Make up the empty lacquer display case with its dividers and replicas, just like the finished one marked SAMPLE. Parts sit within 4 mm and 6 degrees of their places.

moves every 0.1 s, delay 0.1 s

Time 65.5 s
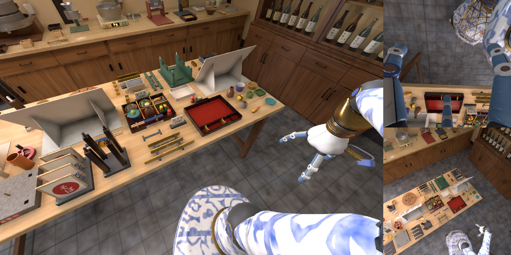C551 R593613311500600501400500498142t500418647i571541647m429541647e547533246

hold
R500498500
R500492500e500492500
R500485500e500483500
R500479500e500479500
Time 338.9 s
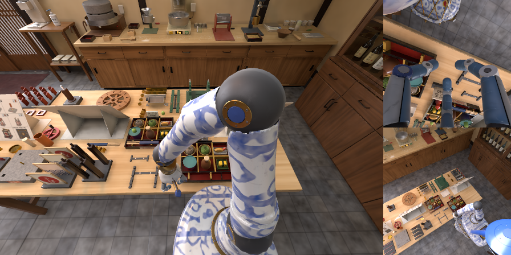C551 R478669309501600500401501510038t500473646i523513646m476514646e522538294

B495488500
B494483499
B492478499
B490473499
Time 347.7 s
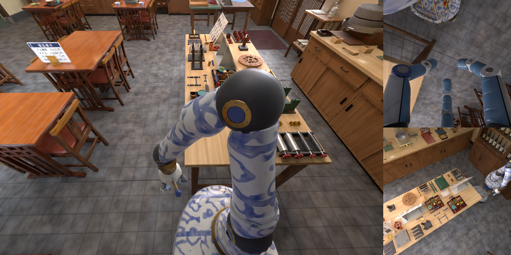C551 R478669309501600500401501510041t500471647i525514646m475514646e522538294

B500444499
B500442499
B500441500
B500440500
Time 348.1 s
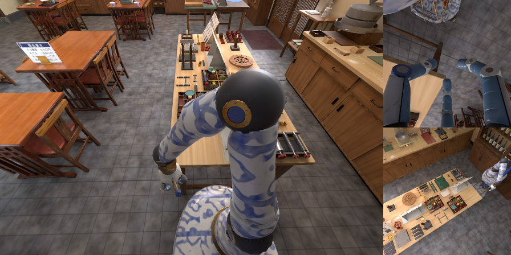C551 R478669309500600500401500510041t500471647i525514646m475514646e521538294

B499438499
B499437499
B500436499
B500436499
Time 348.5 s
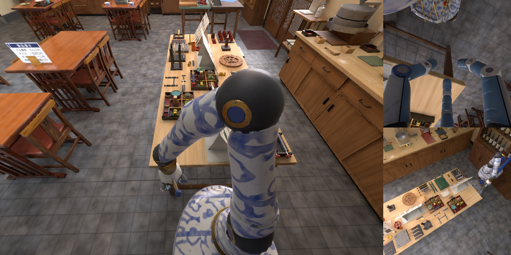C551 R478669309501600500401501510041t500471647i525514646m475514646e521538294

B500437500
B500437500
B500438499
B500437499
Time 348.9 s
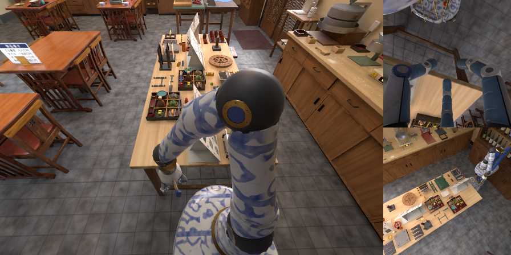C551 R478669309501600500401501510041t500471647i525514646m475514646e521538294

B499438499
B499439500
B500442500
B500443499
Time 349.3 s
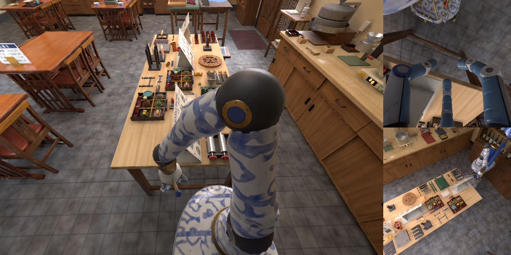C551 R478669309500600500401500510041t500471647i525514646m475514646e521538294

B500444499
B500446500
B500449500
B500452499
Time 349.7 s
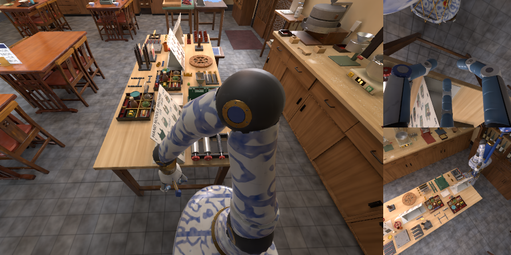C551 R478669309500600500401500510041t500471647i525514646m475514646e521538294

B500454499
B500457500
B500460500
B499464499
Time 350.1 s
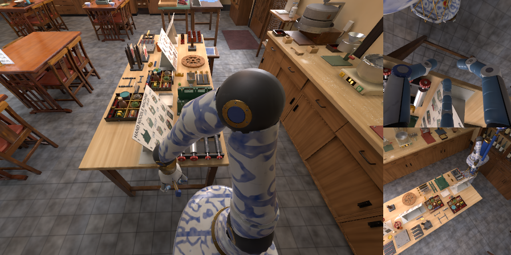C551 R478669309500600500401500510041t500471647i525514646m475514646e521538294

B499467499
B500470500
B500475500
B500478500
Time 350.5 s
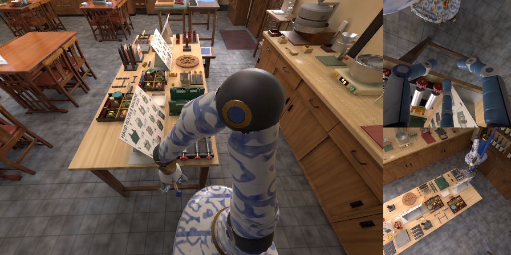C551 R478669309500600500401500510041t500471647i525514646m475514646e521538294

B500482500
B500486500
B500490500
B500493500
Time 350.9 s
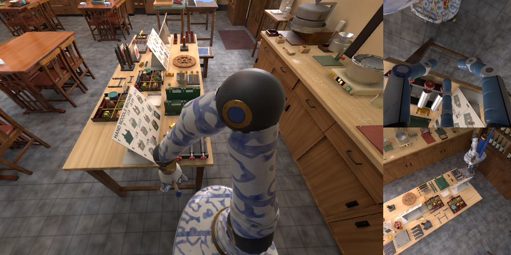C551 R478669309500600500401500510041t500471647i525514646m475514646e521538294

hold
B500497503
B500494509
B500489516
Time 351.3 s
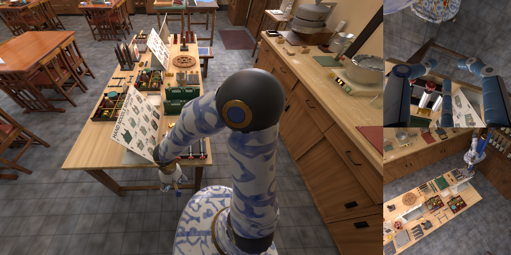C551 R478669309501600500401501510041t500471647i525514646m475514646e521538294

B500484523
B501479529
B501474535
B501470541
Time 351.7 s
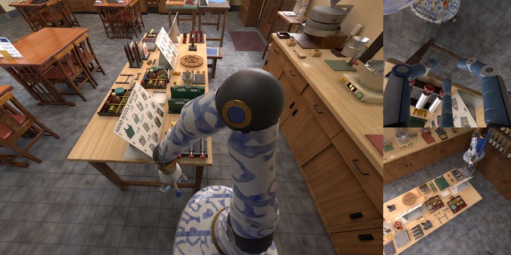C551 R478669309501600500401501510041t500471647i525514646m475514646e521538294

B502466547
B502462553
B502459558
B502455562
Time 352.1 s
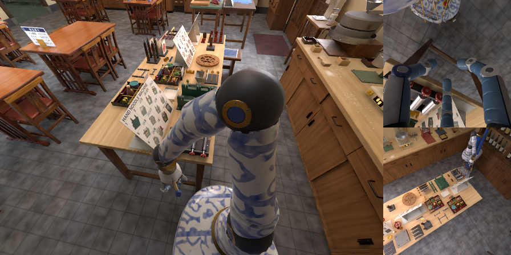C551 R478669309501600500401501510041t500471647i525514646m475514646e521538294

B503452566
B503449570
B504447574
B504445577
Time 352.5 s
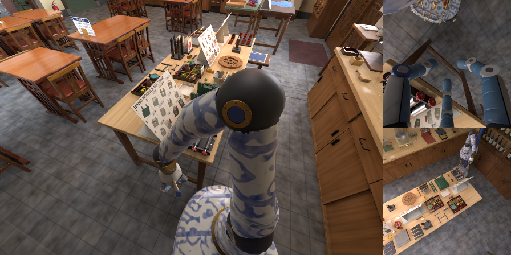C551 R478669310501600500401501510041t500471647i525514646m475514646e521538294

B504443578
B504442580
B504441582
B504440582
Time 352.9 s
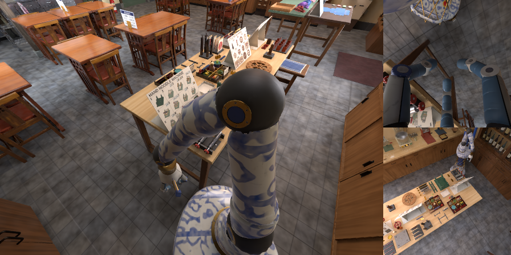C551 R478669310501600500401501510041t500471647i525514646m475514646e521538294

B505440583
B505441583
B504442581
B504442580
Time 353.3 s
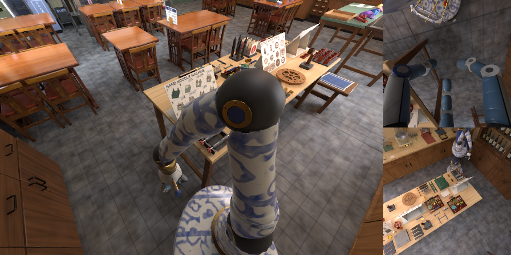C551 R478669309501600500401501510041t500471647i525514646m475514646e521538294

B504444577
B504446574
B504448572
B503451568
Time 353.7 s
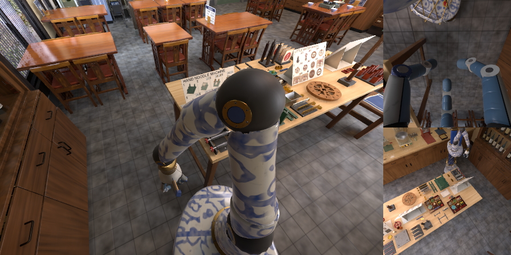C551 R478669309500600500401500510041t500471647i525514646m475514646e521538294

B502454564
B502457560
B502460555
B502464550
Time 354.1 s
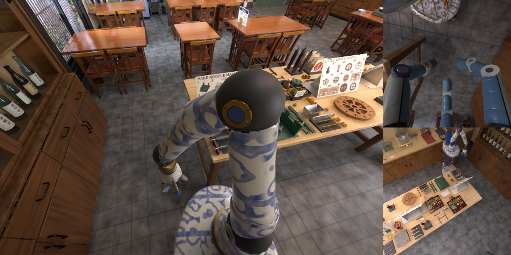C551 R478669309501600500401500510041t500471647i525514646m475514646e521538294

B501468544
B501472538
B501477532
B501481526
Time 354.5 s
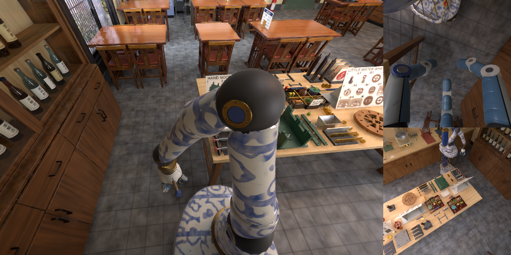C551 R478669309500600500401500510041t500471647i525514646m475514646e521538294

B500486519
B500491513
B500496506
hold
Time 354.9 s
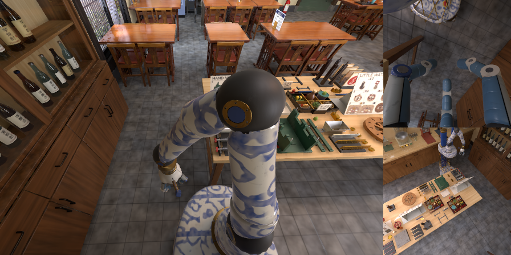C551 R478669309500600500401500510041t500471647i525514646m475514646e521538294

hold
hold
B500499500
B502495500
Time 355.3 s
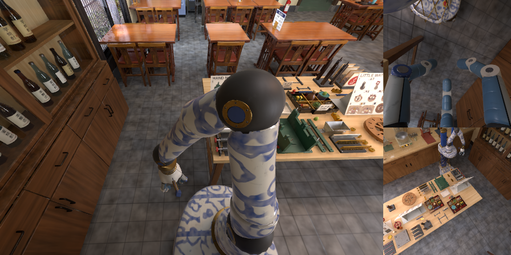C551 R478669309501600500401501510041t500471647i525514646m475514646e521538294

B505488500
B509480500
B512473501
B514466501
